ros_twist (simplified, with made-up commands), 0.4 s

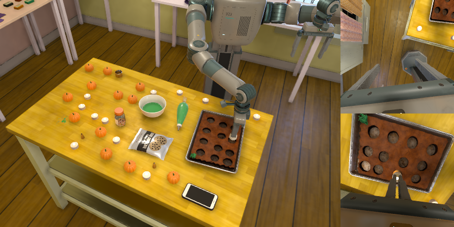R 774 -30 69, 0 0 -100, -99 13 0, 8. L 429 326 323, 0 0 -100, 0 -100 0, 128. Base. Camera 1670 -301 1075, -71 -4 -71, -7 100 2

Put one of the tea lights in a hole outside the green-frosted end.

right_twist: {linear: {x: 0.000, y: 0.000, z: -0.053}, angular: {x: 0.02, y: 0.01, z: 0.00}}
right_gripper: {position: 0.006}
left_twist: {linear: {x: 0.000, y: 0.000, z: 0.000}, angular: {x: 0.00, y: 0.00, z: 0.00}}
left_gripper: {position: 0.128}
cmd_vel: {linear: {x: 0.000, y: 0.000}, angular: {z: 0.000}}
